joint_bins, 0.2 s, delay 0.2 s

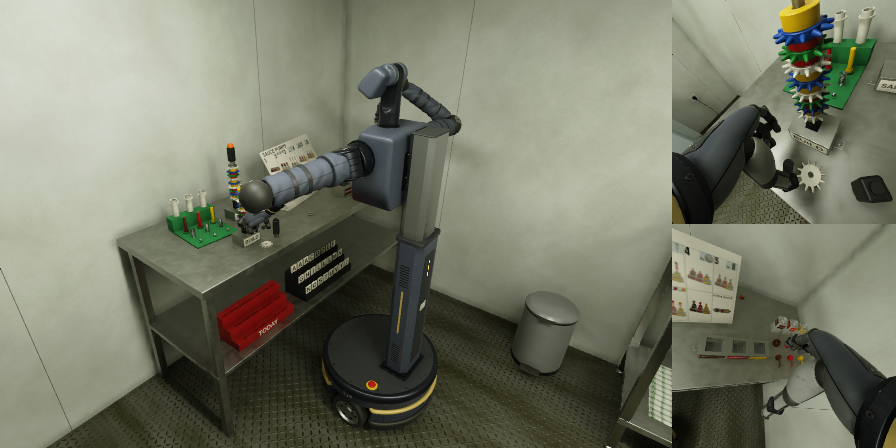R joints 112 98 -67 133 -95 108 -123, 331 -429 1182, 0 0 -100, 87 -50 0, 96, tips 15 -12 123, 21 106 124, 4 106 125, -13 107 122, -28 104 102. L joints 73 80 -106 137 20 -76 133, 417 330 882, 26 -21 -94, -63 -78 0, 30, tips 16 -16 107, 16 -78 108, 6 -44 74, -10 -40 66, -21 -39 60. Torso joints 701. Base. Camera -647 1216 1613, 54 -71 -46, -79 -61 2

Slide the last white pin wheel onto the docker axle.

128 127 128 128 128 129 128 255 128 128 128 128 128 128 128 128 128 128 128 128 128 128 128 122 112 127 125 129 111 147 80 128 128 128 128 128 128 128 128 128 128 128 128 128 128 128 127 128 128 128
